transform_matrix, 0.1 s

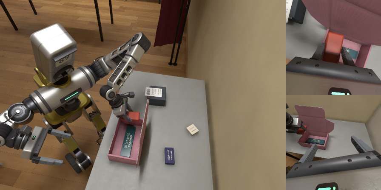R 353 -170 327, 65 60 -46, 74 -63 23, 110. L 346 179 177, 34 33 -88, 66 -75 -3, 53. Base. Camera 742 -166 977, -43 48 -77, 72 70 3
right matrix: 0.148 0.743 0.653 0.353 0.492 -0.628 0.603 -0.170 0.858 0.232 -0.459 0.327; gripper: 0.110
left matrix: 0.673 0.659 0.335 0.346 0.574 -0.751 0.327 0.179 0.467 -0.028 -0.884 0.177; gripper: 0.053
base: 0.000 0.000 0.000

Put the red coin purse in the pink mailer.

right matrix: 0.148 0.743 0.653 0.353 0.492 -0.628 0.603 -0.170 0.858 0.231 -0.458 0.327
left matrix: 0.709 0.592 0.383 0.357 0.519 -0.806 0.285 0.168 0.477 -0.004 -0.879 0.139; gripper: 0.051
